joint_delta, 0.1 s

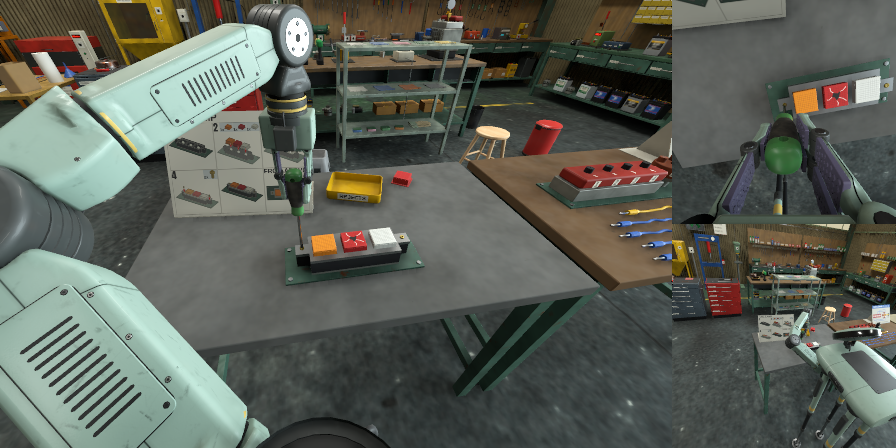R joints -57 118 71 94 59 105 -37, 681 20 219, -1 1 -100, -15 -99 -1, 31. Torso joints 617. Base. Head -7 40. Camera 240 -10 496, 76 -9 -64, -11 -99 0

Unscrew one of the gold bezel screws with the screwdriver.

R494504506504496490194496
